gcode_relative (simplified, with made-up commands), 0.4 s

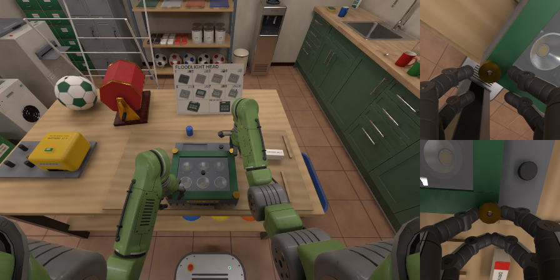R 564 -122 120, 0 0 -100, 100 9 0, 20, tips 17 -18 147, 18 18 146, -18 6 143, -18 -3 142. L 341 154 124, 0 0 -100, 56 -83 0, 40, tips 19 28 146, 18 -28 147, -18 -28 146, -18 28 146. Base. Head 0 52. Camera 108 0 777, 62 0 -79, 0 -100 0

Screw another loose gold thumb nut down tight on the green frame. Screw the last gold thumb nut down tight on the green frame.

T1 G91 G1 X-0.4 Y0.4 Z-0.3 A0.0 B0.0 C-2.3 S4.9
T1 M100 (thumb) 0.0 -3.5 3.0
T1 M100 (index) -0.5 4.4 4.6
T1 M100 (middle) 0.0 3.5 3.0
T1 M100 (ring) 0.0 -3.5 3.3
T2 G91 G1 X-0.1 Y-0.1 Z2.3 A0.0 B0.0 C0.0 S39.7
